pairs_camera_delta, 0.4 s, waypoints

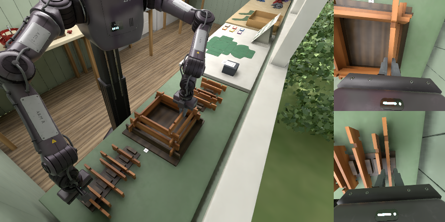R -347 349 704, -5 68 73, -53 60 -60, 22. L 84 13 894, -5 68 73, 84 42 -33, 9. Base. Camera 850, 5 -68 -73

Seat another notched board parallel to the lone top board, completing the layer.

R: position x=+0 y=+2 z=+3 | L: position x=+1 y=+0 z=+2 grip=-9 | base forward=+0 left=+0 turn_left=+0.0
